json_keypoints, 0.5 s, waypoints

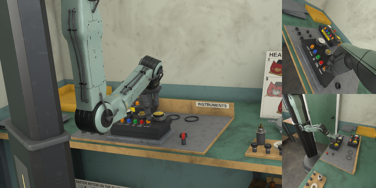R 409 256 116, 0 1 -100, 47 88 1, 0, tips 19 50 148, 21 73 150, 8 53 90, -13 49 80. Base. Camera -476 -1279 747, 47 83 -29, 85 -51 -9
{"arm": {"points": [408.4, 255.2, 236.0, 403.8, 247.0, 116.0, 413.2, 264.7, 116.1], "thumb": [19.0, 49.5, 148.4], "index": [21.1, 73.1, 149.7], "middle": [8.3, 52.6, 89.9], "ring": [-13.4, 48.6, 79.7]}, "base": [0.0, 0.0, 0.000]}

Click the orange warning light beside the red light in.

{"arm": {"points": [407.2, 255.0, 216.4, 402.4, 246.5, 96.4, 412.0, 264.6, 96.5], "thumb": [20.3, 55.8, 146.0], "index": [22.7, 63.8, 147.8], "middle": [8.3, 52.3, 82.6], "ring": [-13.3, 48.7, 73.6]}}
